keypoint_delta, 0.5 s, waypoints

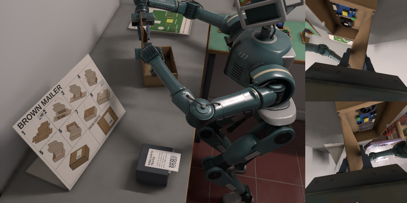R -32 782 1283, 9 54 -84, 99 -1 10, 29. L -20 780 1152, -9 52 85, -99 0 -10, 33. Base. Camera 946, 1 69 73, 100 -1 0

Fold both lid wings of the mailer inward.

R491501499528498502470499496 L491499499522501501469501497 B500500500
